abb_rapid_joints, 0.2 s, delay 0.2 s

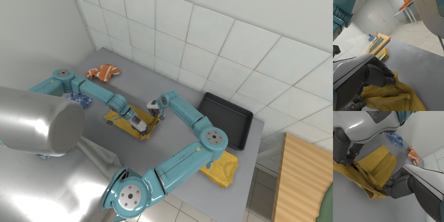R joints 95 38 -104 99 99 -51 -29, 463 -111 896, -2 -18 -98, 8 98 -18, 0, tips 14 40 125, 21 49 125, 5 49 125. L joints 75 19 -92 111 69 -42 -3, 330 -103 897, -1 -18 -98, 7 98 -18, 0, tips 15 -38 126, 22 -51 126, 7 -50 125. Torso joints 300. Base. Camera 101 -290 1692, 46 14 -88, 42 -90 7
T_ROB_R: MoveAbsJ [95.2,37.9,-104.1,99.2,98.9,-50.9,-29.4], vmax, fine, tool0;
T_ROB_R: g_MoveTo 0.0;
T_ROB_R: Set_thumb [14.4,40.4,124.8];
T_ROB_R: Set_index [21.5,49.0,125.3];
T_ROB_R: Set_middle [5.3,49.0,124.6];
T_ROB_L: MoveAbsJ [75.3,19.0,-91.9,110.7,69.1,-41.8,-3.0], vmax, fine, tool0;
T_ROB_L: g_MoveTo 0.0;
T_ROB_L: Set_thumb [15.4,-38.2,125.6];
T_ROB_L: Set_index [21.6,-50.8,125.8];
T_ROB_L: Set_middle [6.6,-49.6,124.8];
Set_torso [299.8];
Set_base [0.0,0.0,0.0];

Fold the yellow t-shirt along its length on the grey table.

T_ROB_R: MoveAbsJ [100.1,30.6,-103.9,97.5,99.0,-55.9,-22.2], vmax, fine, tool0;
T_ROB_R: Set_thumb [20.6,79.9,102.4];
T_ROB_R: Set_index [18.4,23.5,111.3];
T_ROB_R: Set_middle [4.9,37.2,117.9];
T_ROB_L: MoveAbsJ [76.7,27.5,-89.0,117.1,76.0,-39.8,-8.1], vmax, fine, tool0;
T_ROB_L: Set_thumb [20.7,-80.5,102.7];
T_ROB_L: Set_index [18.0,-23.8,111.0];
T_ROB_L: Set_middle [4.7,-37.4,117.6];
